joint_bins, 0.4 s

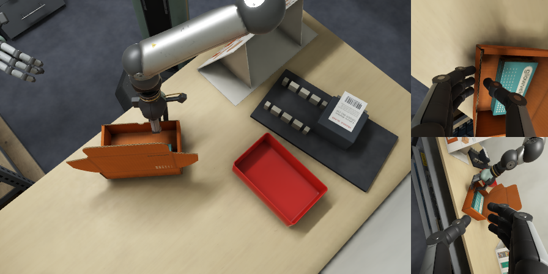R joints 40 66 -52 112 -42 27 74, 482 -127 1057, 10 90 -43, 47 33 82, 31, tips 0 -25 145, 23 23 147, 0 24 147, -23 24 146. L joints 86 38 -111 107 -68 -19 -5, 492 195 887, 14 5 -99, 95 29 14, 15, tips 0 16 145, 23 -16 147, 0 -16 147, -23 -16 147. Torso joints 821. Base. Camera 848 434 1838, -34 -9 -94, -23 97 -1

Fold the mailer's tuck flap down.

156 87 128 96 94 122 185 65 128 128 128 128 128 128 128 128 128 128 128 128 127 128 128 128 128 127 128 3 128 124 128 128 132 128 128 133 128 128 132 128 128 128 128 128
